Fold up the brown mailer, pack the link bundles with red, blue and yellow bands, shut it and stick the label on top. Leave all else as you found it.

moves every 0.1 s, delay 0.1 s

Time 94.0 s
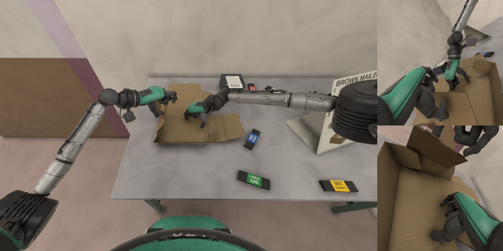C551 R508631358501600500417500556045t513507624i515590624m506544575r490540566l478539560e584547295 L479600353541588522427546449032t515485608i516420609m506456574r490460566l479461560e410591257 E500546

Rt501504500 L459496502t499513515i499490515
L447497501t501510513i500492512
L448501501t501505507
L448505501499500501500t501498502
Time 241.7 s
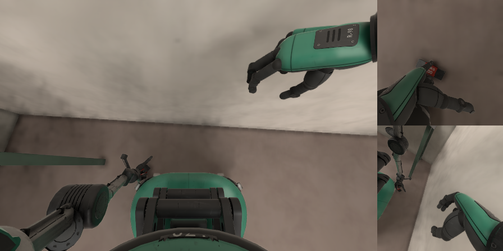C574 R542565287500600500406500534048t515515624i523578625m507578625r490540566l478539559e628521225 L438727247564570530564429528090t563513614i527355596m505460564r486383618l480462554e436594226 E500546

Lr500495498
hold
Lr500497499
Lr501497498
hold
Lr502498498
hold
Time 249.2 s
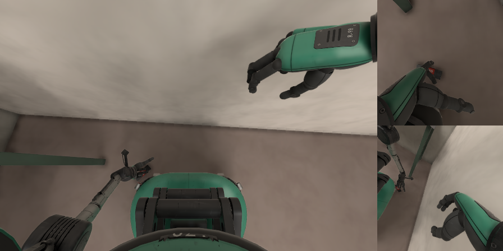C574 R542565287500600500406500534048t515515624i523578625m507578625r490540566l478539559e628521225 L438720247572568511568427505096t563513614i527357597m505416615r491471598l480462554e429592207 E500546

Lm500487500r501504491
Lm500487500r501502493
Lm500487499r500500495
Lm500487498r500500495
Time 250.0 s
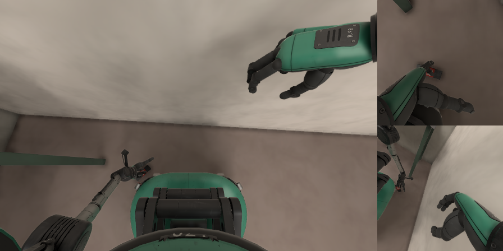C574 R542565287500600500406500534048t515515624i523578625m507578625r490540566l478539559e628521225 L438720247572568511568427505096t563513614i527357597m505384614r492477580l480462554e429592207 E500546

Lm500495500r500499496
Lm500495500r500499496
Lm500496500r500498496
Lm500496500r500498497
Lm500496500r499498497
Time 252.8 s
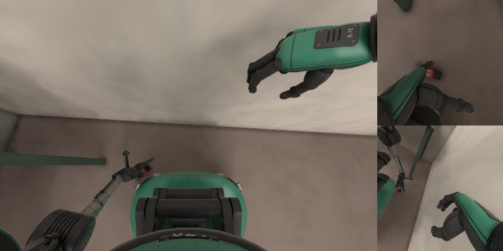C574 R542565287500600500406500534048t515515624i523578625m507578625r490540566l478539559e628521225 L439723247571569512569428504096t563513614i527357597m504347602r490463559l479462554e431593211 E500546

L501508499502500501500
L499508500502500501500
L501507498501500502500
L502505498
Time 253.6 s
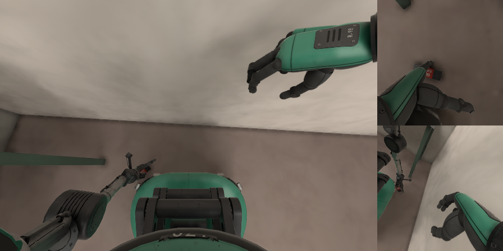C574 R542565287500600500406500534048t515515624i523578625m507578625r490540566l478539559e628521225 L440727246570570514571429502096t563513614i527357597m505346601r490463559l479462554e435594221 E500546

L502497498m499501501
L502496498499500499500m499502502
L503495498m498502502
L503496498m497503503e492498487
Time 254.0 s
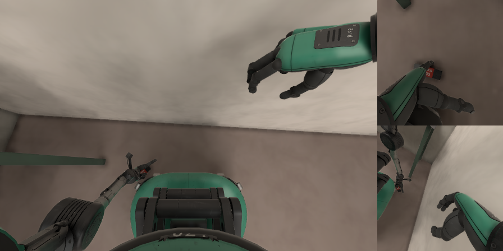C574 R542565287500600500406500534048t515515624i523578625m507578625r490540566l478539559e628521225 L440726245570570513570429503096t563513614i527357597m505347602r490463559l479462554e434594216 E500546

L502496497e492498488
L502496498
L502496498m498501502
L501497499m499501502
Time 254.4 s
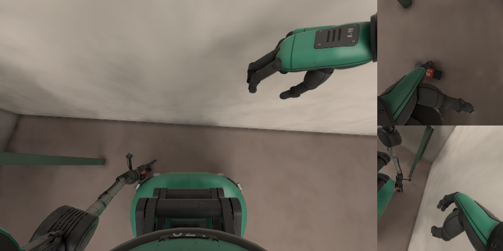C574 R542565287500600500406500534048t515515624i523578625m507578625r490540566l478539559e628521225 L441724244570570513570429503096t563513614i527357597m503348603r490463559l479462554e431593211 E500546

Lm500500501
Lm501500499
Lm502498497
L500500500500500499500m502496494
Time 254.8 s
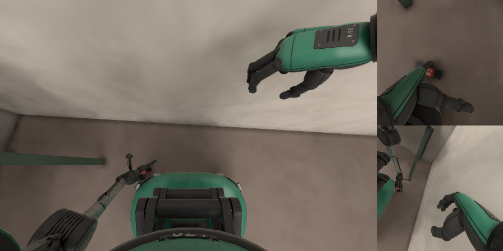C574 R542565287500600500406500534048t515515624i523578625m507578625r490540566l478539559e628521225 L441724244570570513570429503096t563513614i527357597m504348604r490463559l479462554e431593210 E500546

Lm501495494
L500497501499500499500m500495494
L498492502498500499500m499496494
L497489504498500498500m499499498
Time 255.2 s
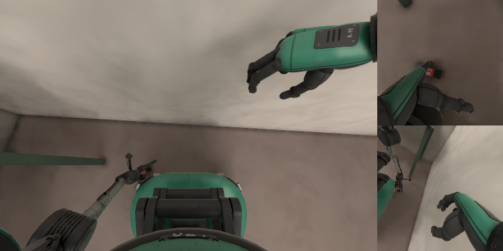C574 R542565287500600500406500534048t515515624i523578625m507578625r490540566l478539559e628521225 L441723245571569512569428504096t563513614i527357597m505344599r490463559l479462554e430593208 E500546

L496488504498500497500
L496488504498499497500m499498497
L496487503498499498500
L497490502498500498500m500497496
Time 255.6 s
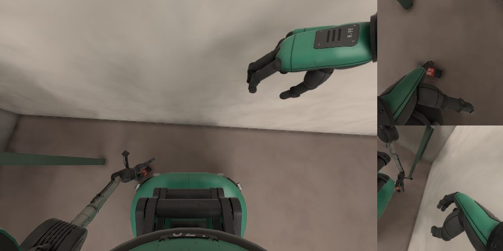C574 R542565287500600500406500534048t515515624i523578625m507578625r490540566l478539559e628521225 L440718246573567510567426506096t563513614i527357597m504345601r490463559l479462554e426591204 E500546

hold
hold
L500499500m500499498
hold
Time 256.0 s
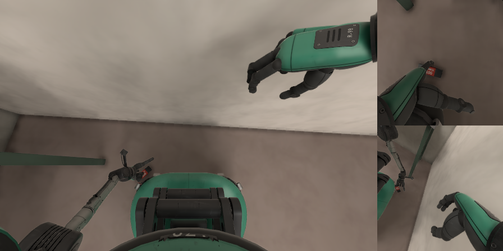C574 R542565287500600500406500534048t515515624i523578625m507578625r490540566l478539559e628521225 L439716246574566509566425507096t563513614i527357597m504345600r490463559l479462554e425591203 E500546

hold
Lm500503504r500500507
Lm499511512
L500500500m499511511r499500507
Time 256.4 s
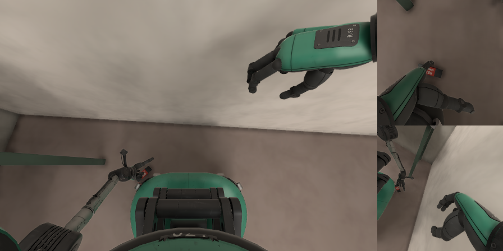C574 R542565287500600500406500534048t515515624i523578625m507578625r490540566l478539559e628521225 L439716246574566509566425507096t563513614i527357597m504349605r490463563l479462555e425591203 E500546

Lm499512511r498499508
Lm498513510r498499508
Lm498513509r499498508
Lm499514508r500497508
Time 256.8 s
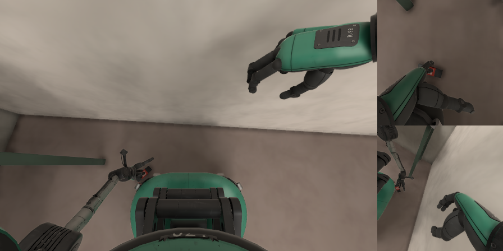C574 R542565287500600500406500534048t515515624i523578625m507578625r490540566l478539559e628521225 L439716246574566509566425507096t563513614i527357597m502366620r489463573l479462555e425591203 E500546

Lm500514507r500497508
Lm500515506r500496508
Lm501515505r500496508
Lm501515504r500495508
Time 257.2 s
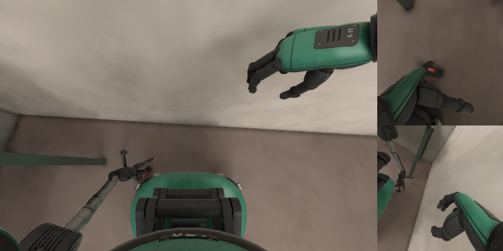C574 R542565287500600500406500534048t515515624i523578625m507578625r490540566l478539559e628521225 L439716246574566509566425507096t563513614i527357597m502385629r489459583l479462555e425591203 E500546

Lm501515503r500494508
Lm500516502r500494507
Lm500516501r500493507 B496506500
Lm500516500r500493507 B490515500
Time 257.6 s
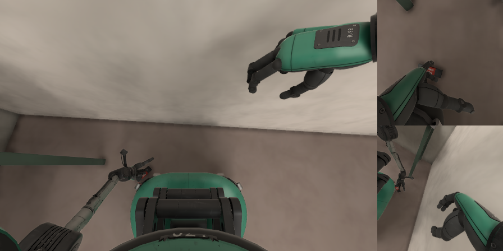C574 R542565287500600500406500534048t515515624i523578625m507578625r490540566l478539559e628521225 L439716246574566509566425507096t563513614i527357597m503408633r489450595l480462555e424590203 E500546

R498499498500500500500 Lm501515499r500492507 B487521500
Lm501512499r500491506 B489517500
R500500500 Lm500509498r500491506
Lm500506498r500490505
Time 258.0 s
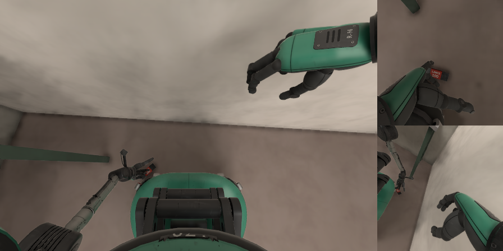C574 R543565287500600501406500534048t515515624i523578625m507578625r490540566l478539559e630521226 L440717247575566509566425507096t563513614i527357597m504423632r489441603l480462555e426591204 E500546

Lm500504498r500490505
Lm500504498r500489504
Lm500504498r500491503
Lm500504498r500494503
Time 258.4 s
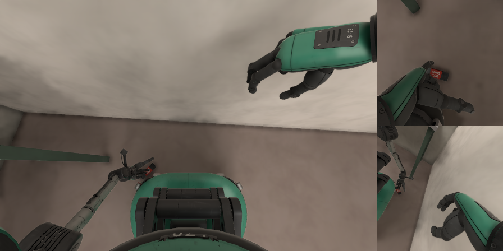C574 R542565287500600500406500534048t515515624i523578625m507578625r490540566l478539559e628521225 L440716246574566509566425507096t563513614i527357597m504431629r489426610l480462555e425591203 E500546

Lm500503497r500496503
Lm500503497r500497503
Lr500497503
Lr500497503
Lr500496502
L502501500500499500500r500496502
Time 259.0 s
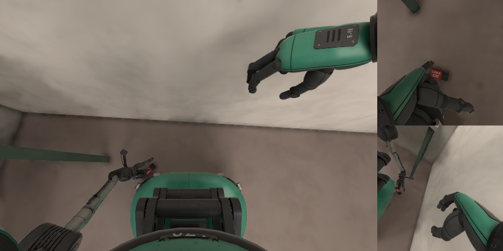C574 R542565287500600500406500534048t515515624i523578625m507578625r490540566l478539559e628521225 L439716246574566509566425507096t563513614i527357597m504435626r489419615l480462555e425591203 E500546

L505502500501497501500r500496502
L506503501501496501500r500496502
L506504500501496501500r500496502
L506504501501496501500r500496502
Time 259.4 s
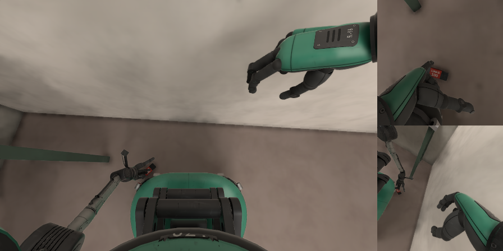C574 R542565287500600500406500534048t515515624i523578625m507578625r490540566l478539559e628521225 L441717247573567513566426509096t563513614i527357597m504435625r489413618l480462555e427591203 E500546

L507503500500497501500r500496502
L506503501500497501500r499496501
L506503501501496501500r499495501
L506504501501496501500r500495501
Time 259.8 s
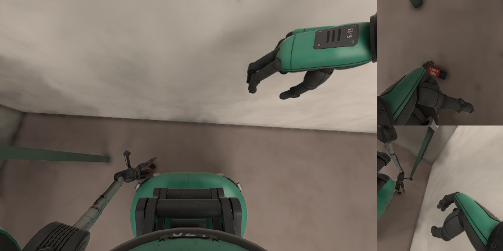C574 R542565287500600500406500534048t515515624i523578625m507578625r490540566l478539559e628521225 L443719247572568516567426511096t563513614i527357597m504435625r488409620l480462555e429592204 E500546

L506504500501496501500r500496501
L507503501501496501500r500496501
L507503501501497501500r500496501
L506503500500497501500r500496500
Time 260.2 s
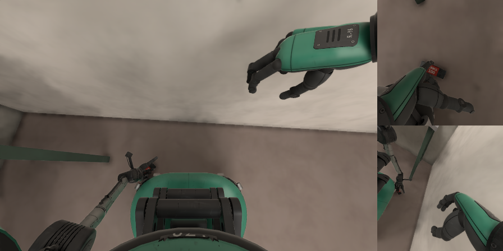C574 R542565287500600500406500534048t515515624i523578625m507578625r490540566l478539559e628521225 L446720247570568521567427514096t563513614i527357597m504435625r488402621l480462555e432592204 E500546

L506504500500497501500r500495500
L504504499r500495500
L502505499r500496500
L501505498500499500500r500497500
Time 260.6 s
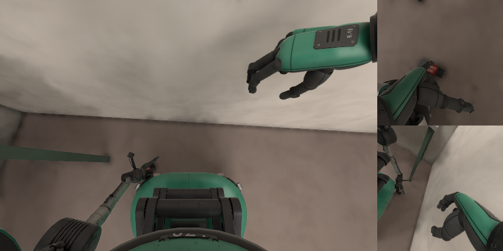C574 R542565287500600500406500534048t515515624i523578625m507578625r490540566l478539559e628521225 L447722248568569524567428516096t563513614i527357597m504435625r488396621l480462554e434593206 E500546

L501505498
L501505498
L502505498
L501504498
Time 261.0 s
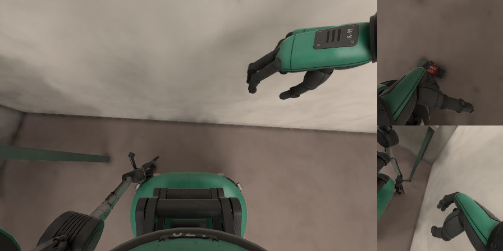C574 R542565287500600500406500534048t515515624i523578625m507578625r490540566l478539559e628521225 L447724248568569524567428517096t563513614i527357597m504435625r488393621l480462554e435594209 E500546

L501502498
hold
hold
L501501498
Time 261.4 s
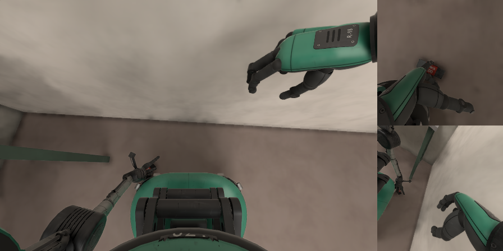C574 R542565287500600500406500534048t515515624i523578625m507578625r490540566l478539559e628521225 L447725248568569524567428517096t563513614i527357597m504435625r488393621l480462554e436594212 E500546

L501502498
L501503498
L500503498
L501504498
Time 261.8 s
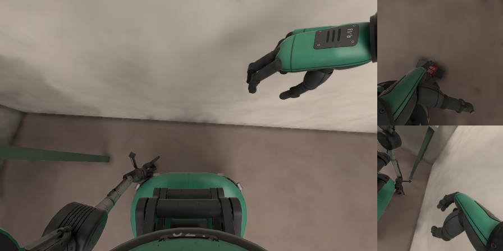C574 R542565287500600500406500534048t515515624i523578625m507578625r490540566l478539559e628521225 L447726248568569524567428517096t563513614i527357597m504435625r488393621l480462554e436594214 E500546

L501504498
L501503498
L501503498
L502503497
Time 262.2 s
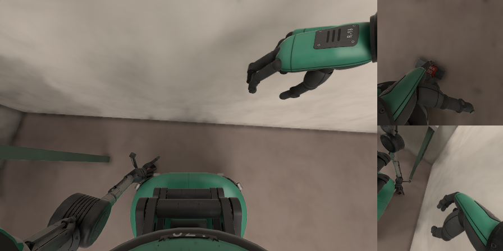C574 R542565287500600500406500534048t515515624i523578625m507578625r490540566l478539559e628521225 L447727248568569524567428517096t563513614i527357597m504435625r488393621l480462554e438594219 E500546

L502502497500500500500e506499515
Le504500509
hold
hold
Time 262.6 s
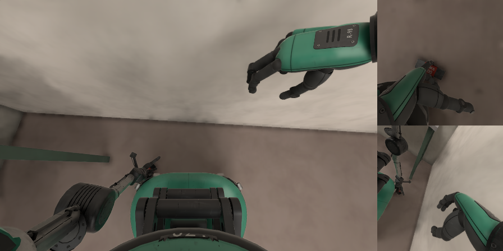C574 R542565287500600500406500534048t515515624i523578625m507578625r490540566l478539559e628521225 L448728248568569523568428517096t563513614i527357597m504435625r488393621l480462554e440594225 E500546

hold
Lr498486494
hold
Lr498486494
Lr499491496
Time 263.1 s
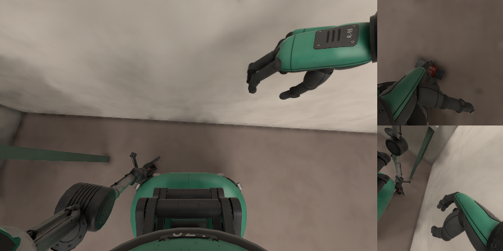C574 R542565287500600500406500534048t515515624i523578625m507578625r490540566l478539559e628521225 L448728248568569523568428516096t563513614i527357597m504435625r486382617l480462554e440594225 E500546

Lr499491495
Lr500488492
Li499500500r501489491
Li498500500r503491492
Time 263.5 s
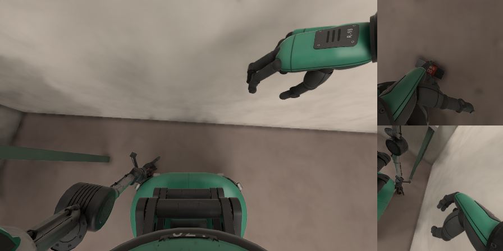C574 R542565287500600500406500534048t515515624i523578625m507578625r490540566l478539559e628521225 L448728248568569523567428517096t563513614i528356597m504435625r484371612l480462554e440594225 E500546

Li496501501r505496496
Li495502503r507502501
Li494503504r508505504
Li492504505
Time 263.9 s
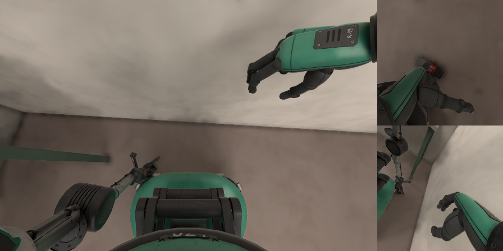C574 R542565287500600500406500534048t515515624i523578625m507578625r490540566l478539559e628521225 L448728248568569523567428516096t563513614i528356595m504435625r483367608l480462554e440594225 E500546

Li491505505
Li490505505r506501500
Li490503502
Li490502501
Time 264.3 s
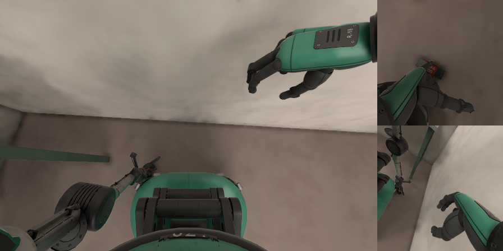C574 R542565287500600500406500534048t515515624i523578625m507578625r490540566l478539559e628521225 L448728248568570523568428517096t563513614i527358598m504435625r485373613l480462554e440594226 E500546

Li491500499
Li491500499
Li492500499
Li494500500
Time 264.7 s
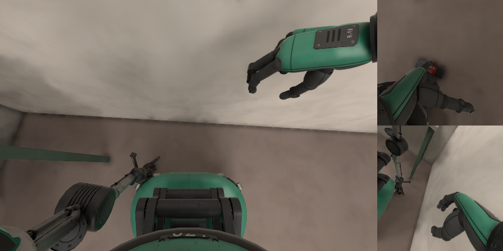C574 R542565287500600500406500534048t515515624i523578625m507578625r490540566l478539559e628521225 L448728248568569523567428516096t563513614i525356596m504435625r484374613l480462554e440594225 E500546

Li495501502
Li497503505
Li498505506
Li499505506
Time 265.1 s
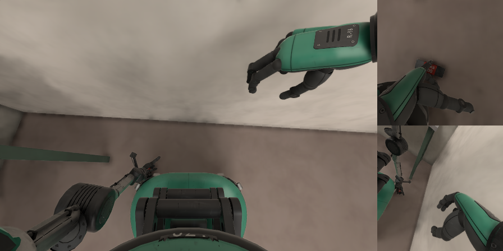C574 R542565287500600500406500534048t515515624i523578625m507578625r490540566l478539559e628521225 L448728248568569523567428516096t563512614i525354595m504435625r485374613l480462554e440594225 E500546

Li500499498
Li499496495
Li498496495
Li496496494
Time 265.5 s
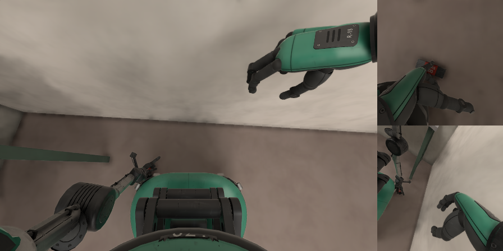C574 R542565287500600500406500534048t515515624i523578625m507578625r490540566l478539559e628521225 L448728248568569523568428517096t563513614i528355595m504435625r487374613l480462554e440594226 E500546

Li495496494
Li494496494
Li495496494
Li497499497
